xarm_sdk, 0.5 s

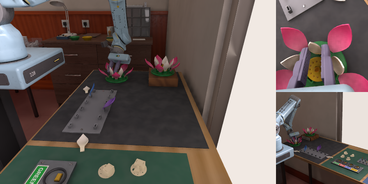R 422 161 50, -21 -70 -68, -95 30 -2, 21. Camera 609 -618 324, -6 90 -44, 100 7 0
arm.set_servo_cartesian([422.0, 161.2, 50.4, -178.3, -47.2, -108.9])
arm.set_gripper_position(248)

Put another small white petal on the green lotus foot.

arm.set_servo_cartesian([421.9, 161.7, 42.1, -178.4, -46.9, -108.9])
arm.set_gripper_position(152)
